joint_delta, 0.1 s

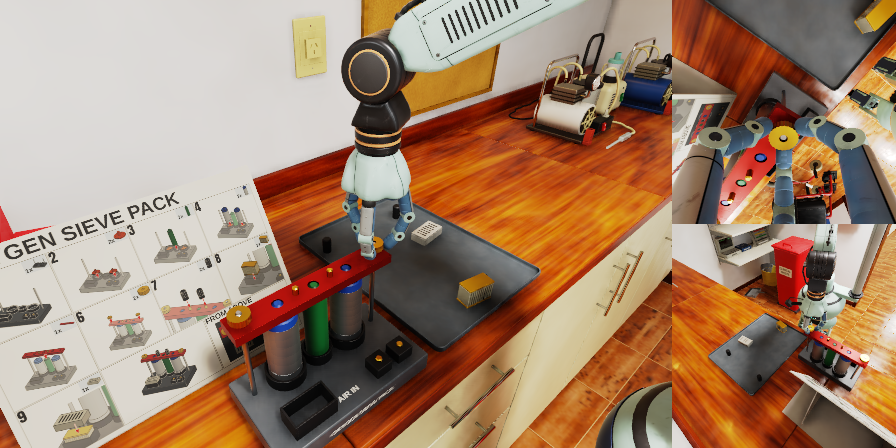R joints -20 15 101 -2 60 -158, 438 162 201, 0 1 -100, -100 2 0, 26, tips 0 -22 148, 18 10 148, -18 10 148. Torso joints 307. Base. Camera 98 545 570, 62 -56 -55, -68 -73 -2

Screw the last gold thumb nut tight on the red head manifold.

R497499502492499627483t500512494i487493492m514492492 B500500500
